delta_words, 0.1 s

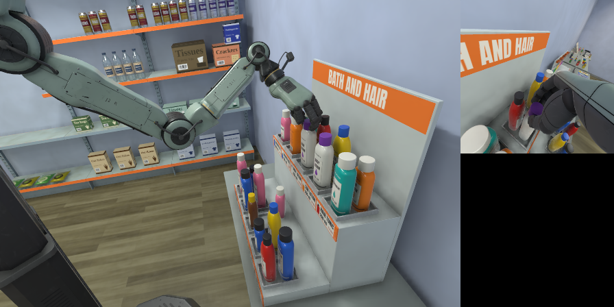R 216 332 723, 35 93 12, 39 -3 -92, 28, tips 19 32 148, 31 78 150, 8 80 150, -13 52 67. Base. Camera 748, -6 50 86, 99 12 0

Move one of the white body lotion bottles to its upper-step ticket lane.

R right 1 up 16 near 4 tipaway 0 open 6t500496500i500506500m500505500r500499502 B500500500
